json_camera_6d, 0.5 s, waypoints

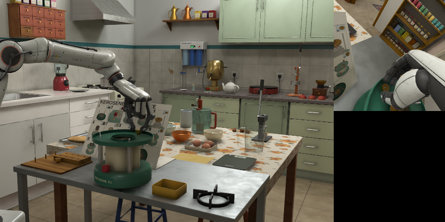R -116 60 1423, 0 99 12, 95 3 -30, 26, tips 21 43 177, 33 90 178, 9 90 178, -14 56 93, -30 56 84. Base. Camera 483, 1 -99 -15
{"arm": {"position": [-0.116, 0.060, 1.423], "rotation": [0.298, -0.117, 0.947, 0.954, 0.032, -0.297], "gripper": 0.026, "thumb": [0.021, 0.043, 0.177], "index": [0.033, 0.090, 0.178], "middle": [0.009, 0.090, 0.178], "ring": [-0.014, 0.056, 0.093], "little": [-0.030, 0.056, 0.084]}, "base": [0.000, 0.000, 0.000]}

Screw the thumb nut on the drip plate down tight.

{"arm": {"position": [-0.117, 0.069, 1.424], "rotation": [0.298, -0.152, 0.943, 0.954, 0.008, -0.300], "gripper": 0.017, "thumb": [0.022, 0.048, 0.175], "index": [0.033, 0.087, 0.178], "middle": [0.009, 0.089, 0.177], "ring": [-0.014, 0.058, 0.091], "little": [-0.030, 0.056, 0.083]}, "base": [0.000, 0.000, 0.000]}
